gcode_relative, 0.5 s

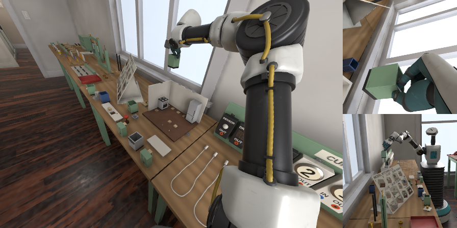R 626 -609 372, 14 -57 -81, 98 -6 21, 0, tips 15 41 124, 16 55 125, 6 46 62, -10 43 56, -22 42 51. Base. Head -45 30. Camera 148 -69 503, 51 -61 -61, -70 -71 13

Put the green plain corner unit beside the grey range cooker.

G91 G1 X0.6 Y-1.0 Z-87.4
